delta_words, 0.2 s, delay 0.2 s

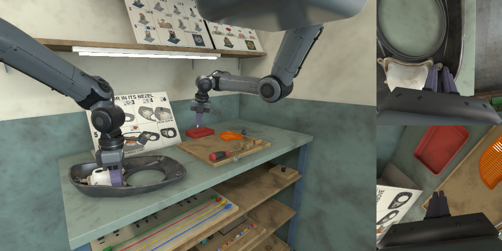R 46 255 981, -13 97 21, 99 14 -7, 3. L -222 326 525, 1 100 0, 23 0 -97, 15. Base. Camera 1217, -1 26 96, 100 2 0

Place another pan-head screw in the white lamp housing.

R up 44 near 63 tipaway 14 ccw 4 tipleft 24 open 1 L right 2 up 32 away 1 tipright 1 open 3 B500500500
